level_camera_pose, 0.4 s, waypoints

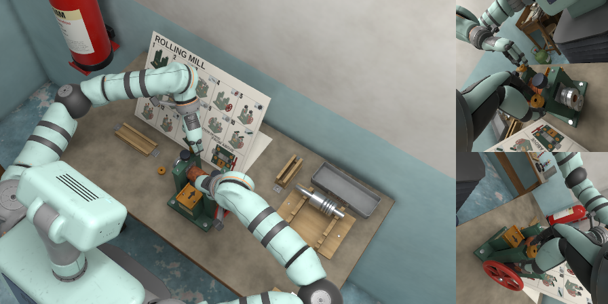R -57 1143 545, 13 98 18, -80 0 59, 20, tips 13 19 104, 12 68 106, 5 36 62. L -103 1144 686, 1 100 0, -38 1 92, 17, tips 13 -19 104, 13 -60 105, 5 -36 63. Base. Camera 1335, -1 86 51, 100 1 0
R486786386513598518420500559020t500500500i500500500m500500500 L474786421501600500462501592017t500500500i500500500m500500500 B500500500

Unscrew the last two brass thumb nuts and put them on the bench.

R484786390502600503420500561016i501491500m500500499 L474786421500600500461500592016m500500499
